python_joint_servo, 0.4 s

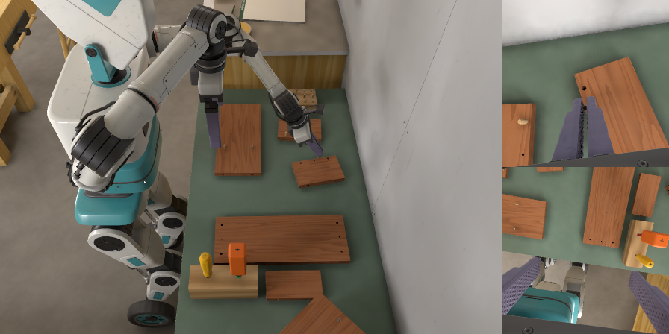R joints 155 31 -114 94 -36 101 -123, 342 -148 457, 0 0 -100, 0 -100 0, 128. L joints 93 15 -115 72 -109 54 69, 657 92 61, 48 0 -88, 0 -100 0, 6. Torso joints 369. Base. Camera 420 -864 1180, 0 62 -78, 100 -1 -1
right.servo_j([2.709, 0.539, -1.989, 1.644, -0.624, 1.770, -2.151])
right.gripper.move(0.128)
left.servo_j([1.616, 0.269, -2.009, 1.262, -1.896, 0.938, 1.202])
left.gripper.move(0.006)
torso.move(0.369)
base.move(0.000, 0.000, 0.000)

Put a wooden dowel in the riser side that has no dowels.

right.servo_j([2.708, 0.540, -1.989, 1.643, -0.625, 1.770, -2.152])
left.servo_j([1.592, 0.236, -1.990, 1.151, -1.854, 0.926, 1.113])
left.gripper.move(0.000)
